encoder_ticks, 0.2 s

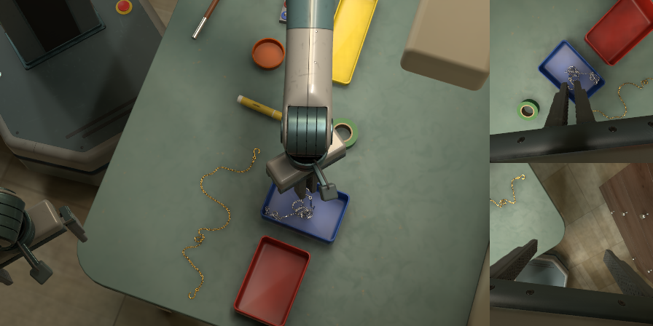R joints 101 34 -90 82 -82 97 -131, 688 -223 216, 0 0 -100, 0 -100 0, 128. L joints 94 25 -96 59 -87 84 -146, 794 226 117, 7 0 -100, 0 -100 0, 12. Torso joints 648. Camera 1112 -48 1537, -28 14 -95, 52 86 -3
3192,2435,1027,2983,1111,3154,554,128,3117,2328,955,2717,1059,3008,388,12,648

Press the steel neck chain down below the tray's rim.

3192,2435,1027,2984,1112,3154,554,128,3082,2311,950,2677,1056,2994,366,0,648
